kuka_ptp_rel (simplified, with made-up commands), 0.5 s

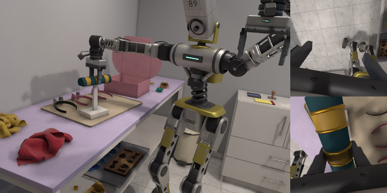R joints 90 71 -83 99 -88 96 24, 427 -382 199, 0 1 -100, 6 -100 -1, 49. L joints -15 131 31 80 129 -105 12, 392 396 442, 0 0 -100, 0 -100 0, 110. Torso joints 419. Base. Camera 1151 606 498, -72 -63 -29, -67 74 9

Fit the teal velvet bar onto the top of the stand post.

R: PTP_REL {A1 -0.81, A2 0.10, A3 -0.27, A4 0.01, A5 -0.39, A6 -0.98, A7 -0.14}
R: GRIP(39.5)
L: PTP_REL {A1 -0.10, A2 0.11, A3 0.04, A4 -0.10, A5 0.05, A6 0.00, A7 -0.01}
